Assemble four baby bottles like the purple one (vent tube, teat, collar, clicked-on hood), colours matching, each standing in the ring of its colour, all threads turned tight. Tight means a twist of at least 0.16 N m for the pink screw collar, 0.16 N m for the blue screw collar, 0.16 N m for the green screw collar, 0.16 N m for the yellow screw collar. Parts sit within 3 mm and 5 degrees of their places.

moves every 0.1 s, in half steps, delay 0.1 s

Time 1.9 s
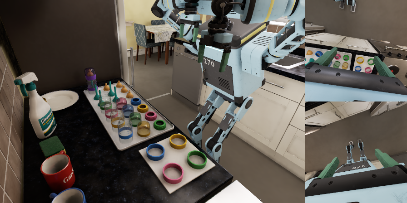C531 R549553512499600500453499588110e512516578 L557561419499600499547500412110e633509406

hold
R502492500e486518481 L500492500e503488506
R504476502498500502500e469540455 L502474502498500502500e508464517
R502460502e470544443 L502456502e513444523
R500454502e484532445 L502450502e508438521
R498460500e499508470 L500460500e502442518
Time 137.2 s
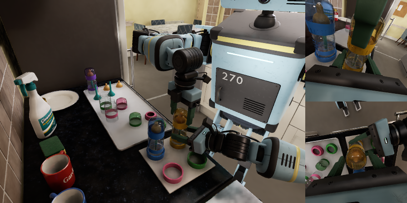C531 R524594379499600501559501419071e489542448 L524613383428527564566500575055e637598323

R496446502500498500500
R487444507500494500500 L504498498
R467460514500488500500 L511496491
R446478522500478500500 L524492479
R427492532500470500500 L541484465
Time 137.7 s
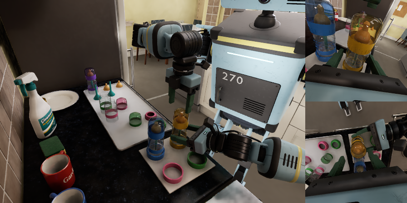C531 R518582382499600500567501425071e488538453 L526612381428527564566500575074e640597322

R416502539500464500500 L549474450
R410510540500462500500 L551464436498500496500
R410516540500462500500e486510558 L542456427493500493500
R410522540500464500500 L530452422491500489500
R408522540500462500500 L520448421491500487500
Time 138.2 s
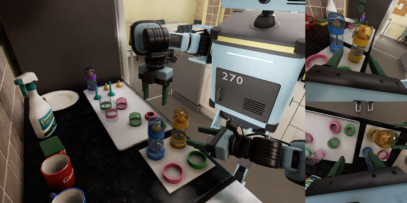C531 R493585393500600500588500452071e484541469 L538602363429534562566500575074e653588316

R410526540500462500500 L518446420489500487500
R410524540500462502500 L518446420489500487500
R410524540500462502500 L518448420489500489500
R410522540500462502500 L518448420489502489500
R412524540500464500500 L518446420491500487500
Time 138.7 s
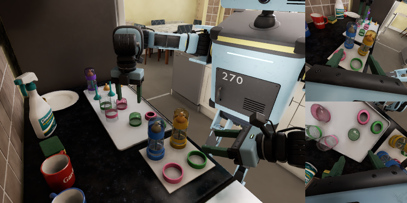C531 R468591405500600501599500487071e482547480 L543588340434548558566500575074e656575311

R421524535500466500500 L518446422491500487500e495448488
R435522529500472502500 L516450424489500487500
R452518521500480502500 L515456432491500489500
R471514513500488500500 L512464444493500491500
R487508505498494500500 L510474461493500495500
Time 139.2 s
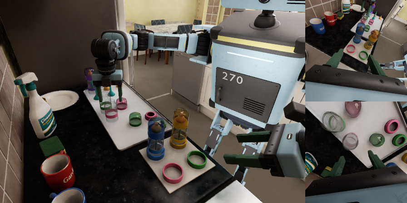C531 R453597412500600501600500509071e482549483 L547575321440560553566499575074e653563309

R494504503 L505484475496500496500
R498502500500498500500 L502492486
hold
L500500498
hold
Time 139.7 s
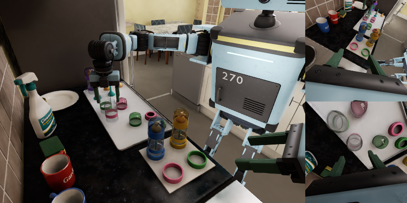C531 R452597412500600501599500511071e482549483 L548572317441562552566500575074e652561308

hold
R499506512
R499514524
R498524534
R498532534
R498538522
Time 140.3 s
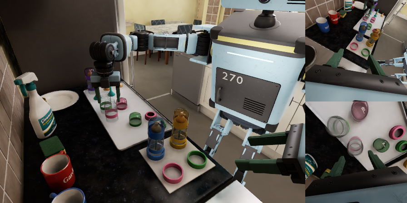C531 R451601418500600500599500511071e482551489 L548572317441562552566500576074e652561308

R501540508
R500532500
R500520500
R500508500
hold
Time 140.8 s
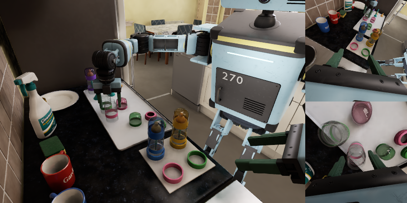C531 R451609419500600501599500511071e483554490 L548572317441562552566500576074e652561308

R500500500500500500480
hold
hold
hold
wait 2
R500488500 L500500500524474477484
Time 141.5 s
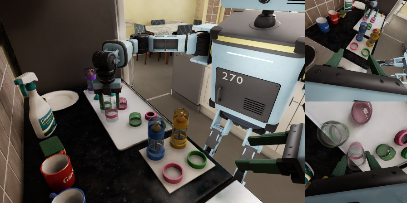C531 R451609419500600500599500511056e483554490 L548572317441562552566500576074e652561308

R502474496e500484498 L500500500550448456500
R512456485500494500500e499476488 L500498500561440449500
R527446469500488500500 L502500500561440449500
R541438449500480500500 L500500498561440449500
R552440438500476500500 L500500500561440449500
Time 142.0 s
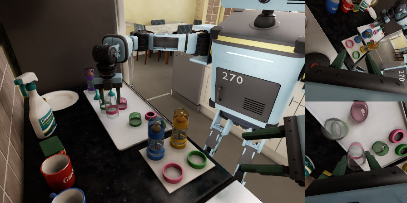C531 R455599415500600500599500517056e482549486 L548572317441562551513445582058e653558308

R557440432500474500500 L500500500561440449500
R557440432500472500500 L500500500561440449500
R557440434500472500500 L500500500559440447500
R557442434500474500500 L500500500559440447500e506476499
R555440432500474500500 L500500500561440449500
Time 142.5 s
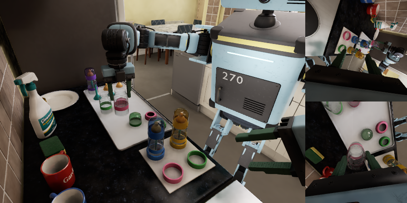C531 R472581394499600500590500544056e484542469 L548572317441562551438424520058e654553308

R555442434500474500500e519462432 L500500500561440449500
R557440434500474500500e525456431 L500498500561440449500
R559444431500474500500e531452434 L500498500555444452500
R561460429500472500500e535460430 L500500500535466470500
R562474425500470500500e538476427 L500500500513488489500
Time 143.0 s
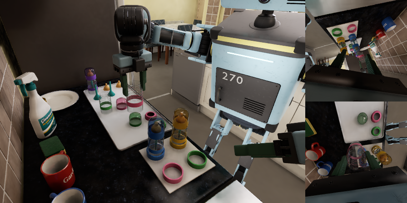C531 R489566376499600501576500565056e491531450 L548572317441562552420462454058e655549308

R566488421500468500500e542490423 L500500500502498498500
R566496421498468500500e546492421 L500500500
R564502425498470500500
R559506431498474500500
R544528445500478500500
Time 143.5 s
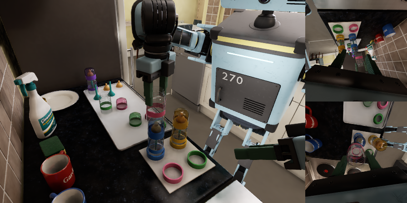C531 R505564357499600501556500583056e504529429 L548572317441562551420463452058e655549308

R532548460500484500500
R523574471500488500500
R520592476500490500500
R520598478500492498500
R520594478498492500500
